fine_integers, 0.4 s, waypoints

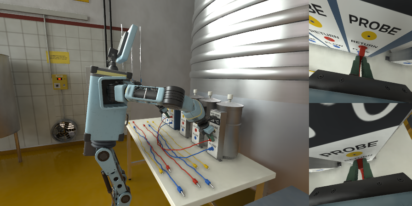R 602 -370 132, 56 0 -83, -1 -100 0, 15. L 574 229 131, 58 2 -82, 2 -100 -1, 8. Base. Camera -91 -1095 546, 35 92 -18, 93 -36 1
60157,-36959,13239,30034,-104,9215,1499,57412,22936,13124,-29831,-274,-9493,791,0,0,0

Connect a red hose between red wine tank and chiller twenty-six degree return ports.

61629,-37036,13223,29916,-210,9578,0,57688,22774,12919,-29935,-176,-9469,2097,-8,2,1
